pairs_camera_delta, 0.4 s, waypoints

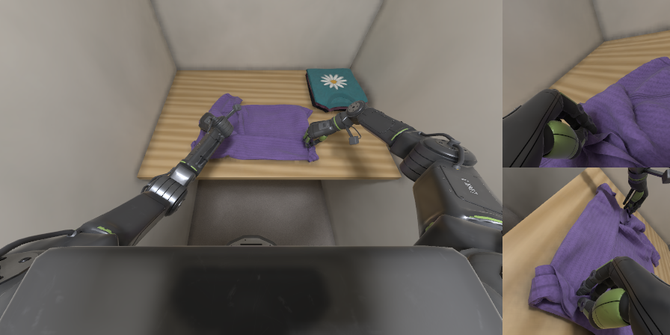R 274 -105 766, 0 42 91, -100 -7 4, 0, tips 17 48 121, 23 60 126, 3 54 123, -12 51 122, -27 53 109. L -175 -197 807, 0 13 99, 76 64 -8, 0, tips 11 -56 117, 23 -54 124, 2 -61 127, -12 -52 121, -28 -53 109. Base. Head 0 60. Camera 646, 0 -50 -87

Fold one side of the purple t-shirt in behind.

R: position x=+2 y=-11 z=+8 rotation rx=+0.0 ry=+0.1 rz=-0.1 thumb thumb_x=+4 thumb_y=+33 thumb_z=-22 index index_x=-3 index_y=-27 index_z=-13 middle middle_x=+1 middle_y=-8 middle_z=-4 ring ring_x=+0 ring_y=+0 ring_z=+0 little little_x=+0 little_y=+0 little_z=+0 | L: position x=+2 y=+2 z=+4 rotation rx=-0.1 ry=+0.0 rz=+0.0 thumb thumb_x=+9 thumb_y=-22 thumb_z=-15 index index_x=-3 index_y=+20 index_z=-11 middle middle_x=+3 middle_y=+17 middle_z=-9 ring ring_x=+0 ring_y=+0 ring_z=+0 | head pan=-0.1 tilt=+0.0
